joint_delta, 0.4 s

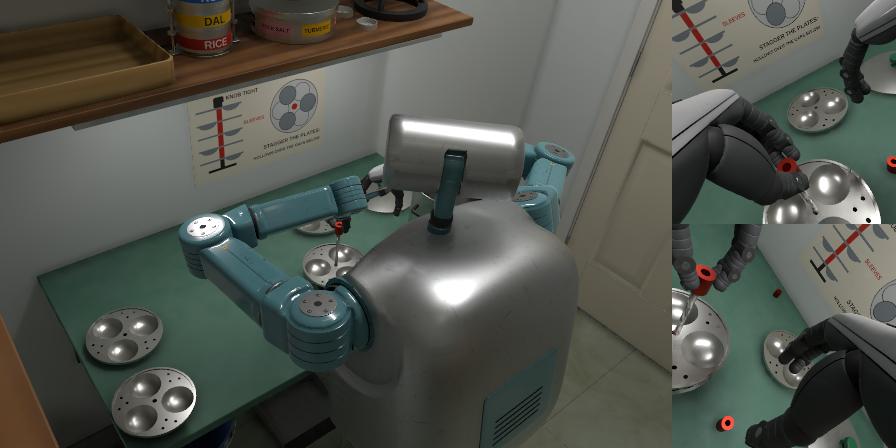R joints 75 67 -59 134 65 -74 41, 449 -217 182, 0 0 -100, 91 42 0, 70, tips 15 4 124, 21 89 125, 4 89 125. L joints 92 10 -84 118 43 -91 109, 438 -86 188, 3 -34 -94, -100 1 -3, 14, tips 16 -31 125, 22 -59 125, 4 -61 126. Torso joints 247. Base. Camera -386 618 1042, 60 -50 -62, -60 -79 6

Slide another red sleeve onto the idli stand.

Rt500500500i500501500m500500500 L489502491500485506503498t500499500i499500500m500502499 B500500500
